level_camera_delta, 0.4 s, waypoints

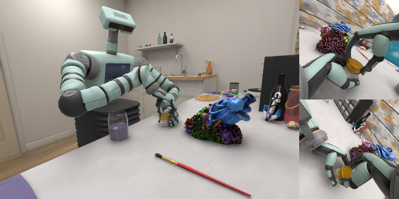R 65 199 645, 0 100 1, 98 0 -17, 34, tips 12 15 104, 17 62 105, 3 63 105. L 62 233 640, -58 35 -74, -79 1 62, 37, tips 13 -14 104, 17 -62 105, 4 -64 106. Camera 254, -1 20 98, 100 4 0

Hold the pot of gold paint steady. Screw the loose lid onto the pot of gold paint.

R500503498499591500485t502531489i499480494m502487496 L501503501501500499485t502466489i499525493m500515496
